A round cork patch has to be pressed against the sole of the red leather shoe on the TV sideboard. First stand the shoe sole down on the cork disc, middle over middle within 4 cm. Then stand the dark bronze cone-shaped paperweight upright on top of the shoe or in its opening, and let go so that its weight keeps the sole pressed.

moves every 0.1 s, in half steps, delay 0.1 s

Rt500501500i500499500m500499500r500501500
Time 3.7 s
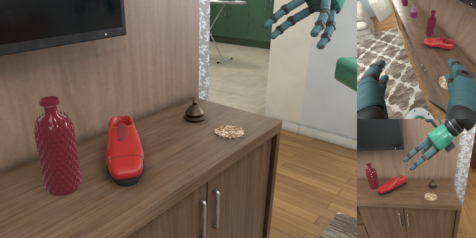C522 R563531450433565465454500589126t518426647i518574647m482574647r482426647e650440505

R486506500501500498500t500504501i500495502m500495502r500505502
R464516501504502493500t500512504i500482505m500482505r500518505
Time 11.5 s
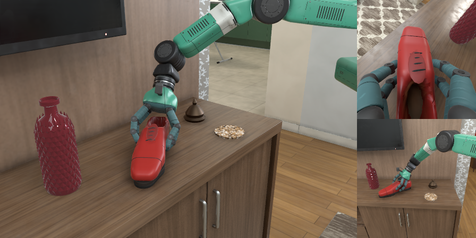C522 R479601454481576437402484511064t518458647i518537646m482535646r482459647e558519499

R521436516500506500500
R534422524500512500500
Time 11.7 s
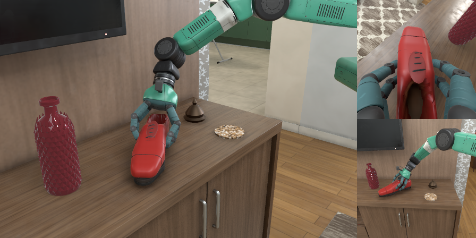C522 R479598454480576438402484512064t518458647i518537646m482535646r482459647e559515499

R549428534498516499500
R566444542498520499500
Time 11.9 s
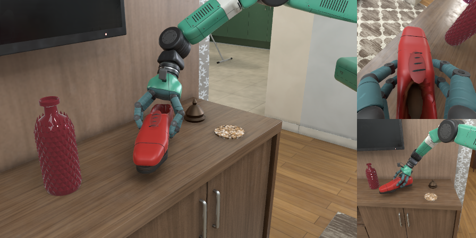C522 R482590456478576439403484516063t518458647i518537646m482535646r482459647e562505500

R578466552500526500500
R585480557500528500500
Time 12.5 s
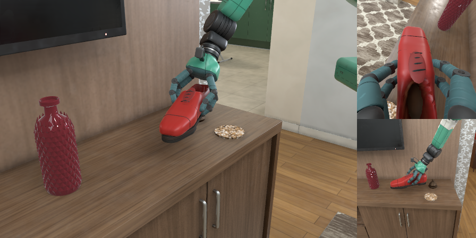C522 R506582473461575447411483541063t518458647i518537646m482535646r482459647e578476507

R581518555500518500500
R573522549500512500500
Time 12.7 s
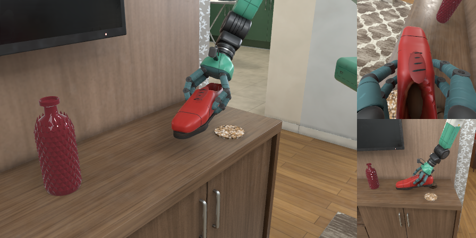C522 R515583479458575450414484549063t518458647i518537646m482535646r482459647e582472509

R554520537500506500500
R538516527
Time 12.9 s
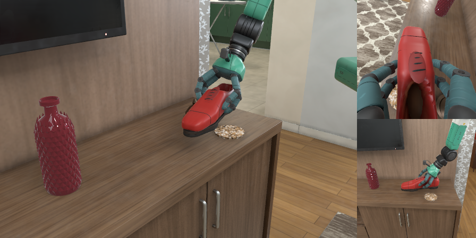C522 R523586484455575452417484553063t518458647i518537646m482535646r482459647e583470512

R520508513
hold
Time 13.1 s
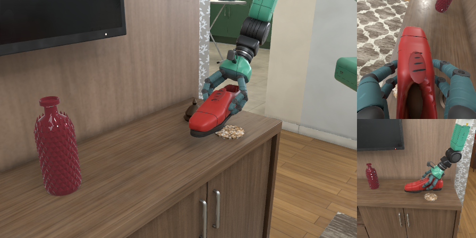C522 R527587487454575453417483554063t518458647i518537646m482535646r482459647e584470514

R500498500
R500498500498502499500
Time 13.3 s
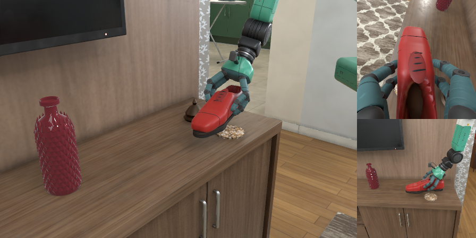C522 R528588487455575453417484554063t518458647i518537646m482535646r482459647e584470515

R500498500
R500498500500500500500
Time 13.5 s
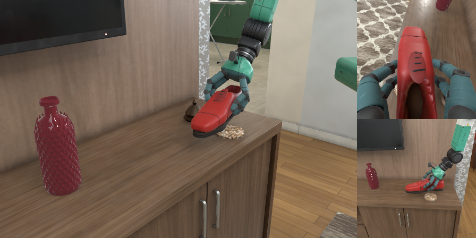C522 R528588487455575453417484554063t518458647i518537646m482535646r482459647e584470515

R507502504
R519508515
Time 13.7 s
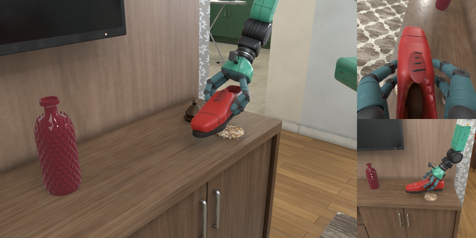C522 R528588487455576453417484554063t518458647i518537646m482535646r482459647e584470515

R531520522
R538532527
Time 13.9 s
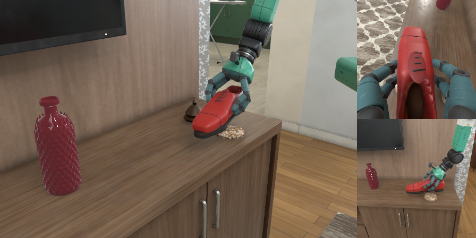C522 R530589488455576453417484554063t518458647i518537646m482535646r482459647e583470515

R535538523
R521536516
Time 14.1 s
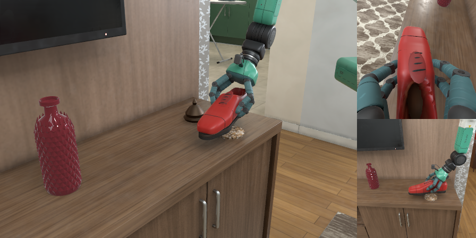C522 R533592491455576453417484554063t518458647i518537646m482535646r482459647e582472518

R510530506
R503524502
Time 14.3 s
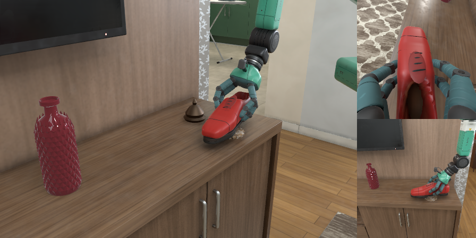C522 R536596493455575453417484554063t518458647i518537646m482535646r482459647e580475520

R502514501
hold
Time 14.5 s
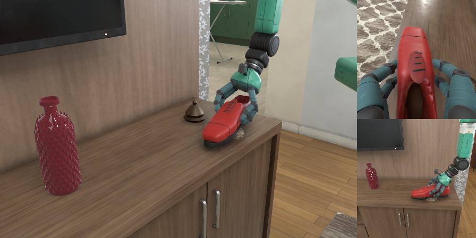C522 R536599493455576453417484554063t518458647i518537646m482535646r482459647e578477521

hold
hold
